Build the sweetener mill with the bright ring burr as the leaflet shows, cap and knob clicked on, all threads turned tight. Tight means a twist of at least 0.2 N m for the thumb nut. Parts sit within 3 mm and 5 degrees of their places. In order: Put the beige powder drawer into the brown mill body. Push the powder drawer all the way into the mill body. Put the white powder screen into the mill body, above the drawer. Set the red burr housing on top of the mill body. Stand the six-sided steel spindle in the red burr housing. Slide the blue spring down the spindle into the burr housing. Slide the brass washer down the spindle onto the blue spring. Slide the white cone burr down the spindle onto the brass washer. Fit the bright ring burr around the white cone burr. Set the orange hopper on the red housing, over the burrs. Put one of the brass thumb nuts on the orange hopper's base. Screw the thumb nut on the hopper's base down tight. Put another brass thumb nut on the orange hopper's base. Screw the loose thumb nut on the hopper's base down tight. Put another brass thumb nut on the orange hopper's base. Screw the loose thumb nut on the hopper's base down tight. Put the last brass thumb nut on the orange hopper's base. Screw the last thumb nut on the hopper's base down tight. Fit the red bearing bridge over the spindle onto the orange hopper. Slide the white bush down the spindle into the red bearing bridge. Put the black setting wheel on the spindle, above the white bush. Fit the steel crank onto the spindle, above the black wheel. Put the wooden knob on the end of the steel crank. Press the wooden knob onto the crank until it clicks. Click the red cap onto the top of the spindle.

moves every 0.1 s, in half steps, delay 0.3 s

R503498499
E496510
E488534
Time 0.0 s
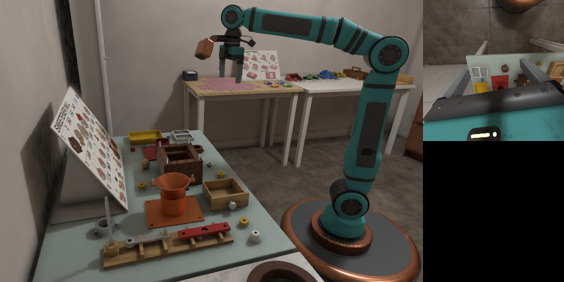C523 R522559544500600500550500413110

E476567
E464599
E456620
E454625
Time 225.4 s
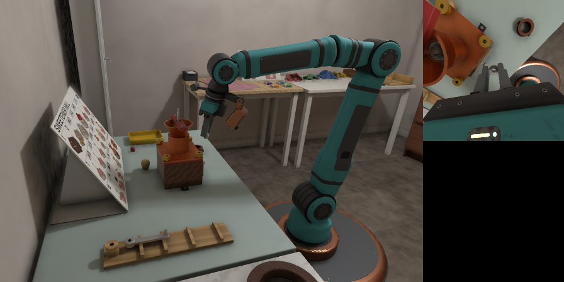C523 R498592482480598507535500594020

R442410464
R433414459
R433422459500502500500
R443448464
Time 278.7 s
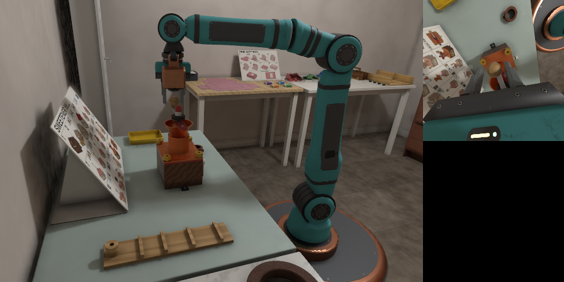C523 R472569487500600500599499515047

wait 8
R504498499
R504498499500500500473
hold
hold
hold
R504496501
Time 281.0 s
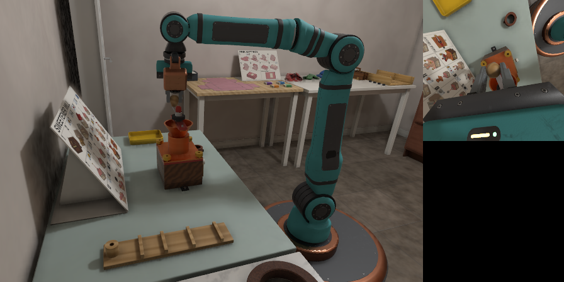C523 R473568487498600509599501513029

R524498502500528500500
R518498501500520500500
R508498499500508500500
R496498498500490500500
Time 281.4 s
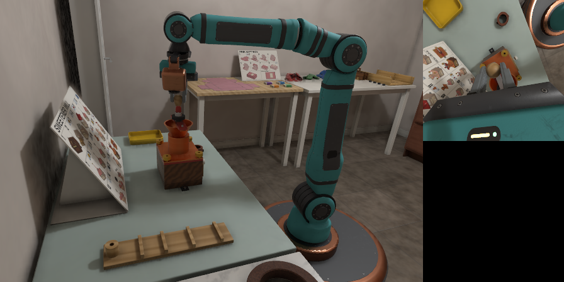C523 R476568487499600509600501495029

R484498498500476500500
R477498497500466500500
R476498496500464500500
R478496494500464500500
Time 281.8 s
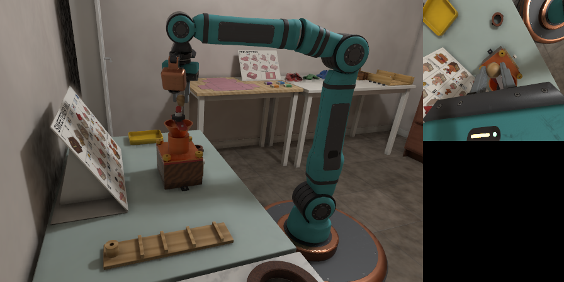C523 R477568487500600509600501491029

R480496495500466502500
R486498497500476502500
R494498499498488500500
R500500500496496499500
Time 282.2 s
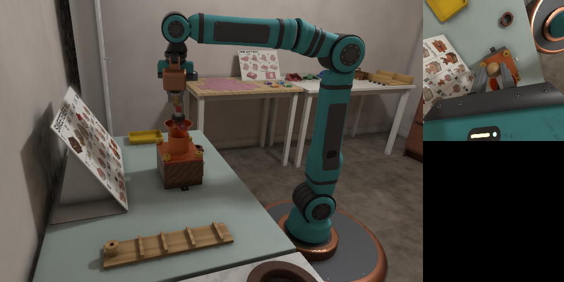C523 R473568487498600509599501510029

R502502500492500498500
R502502500492500498500
R502502500493500496500
hold
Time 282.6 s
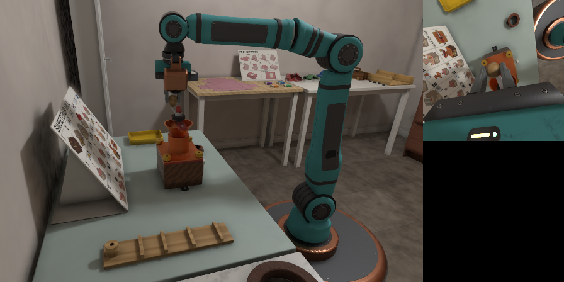C523 R471568486497600507598501521029

hold
hold
R504498501498500500514
hold
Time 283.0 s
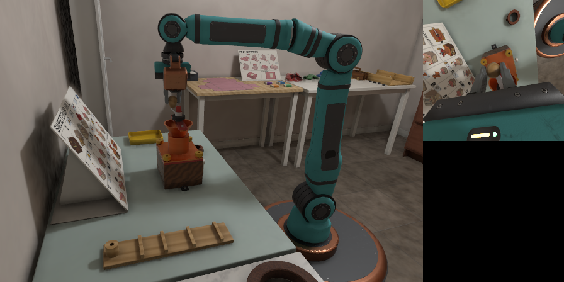C523 R471569486499600504598500521029

hold
hold
hold
hold
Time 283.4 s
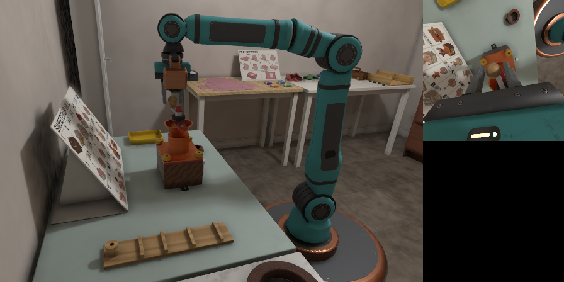C523 R471569486499600503598500521043

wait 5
R502480498
R502458498502502502500
R502432498
R504418499
R504422501
R502438500
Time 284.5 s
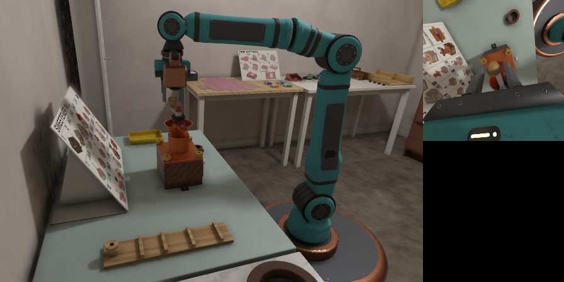C523 R471566486499600503598500521043

R502464500
hold
hold
hold
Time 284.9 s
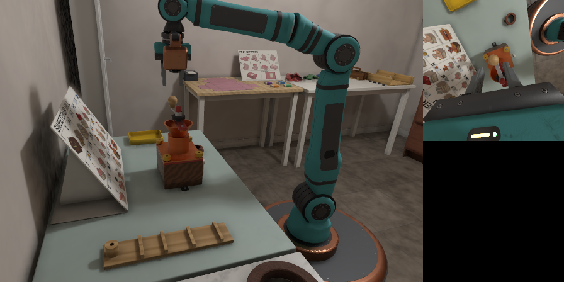C523 R471553486498600503598501520043

hold
hold
hold
hold
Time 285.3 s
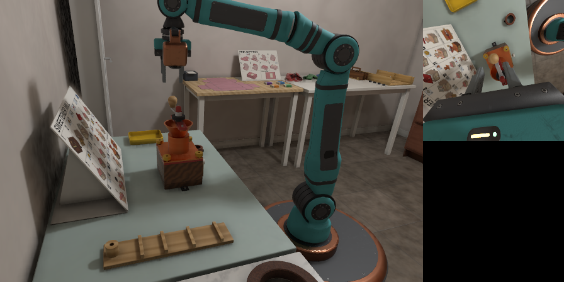C523 R471551486499600503598501520043

hold
hold
hold
hold
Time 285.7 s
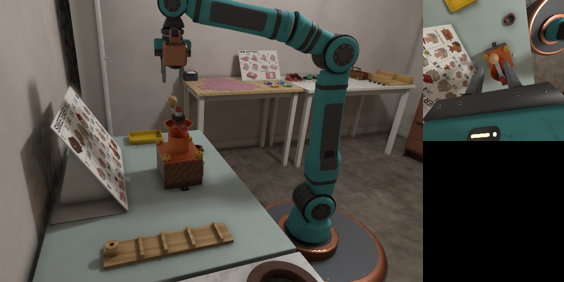C523 R471551486499600503598501520043

hold
hold
hold
hold
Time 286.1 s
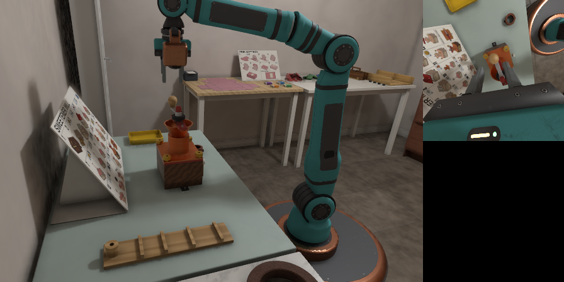C523 R471551486499600503598501520043

done
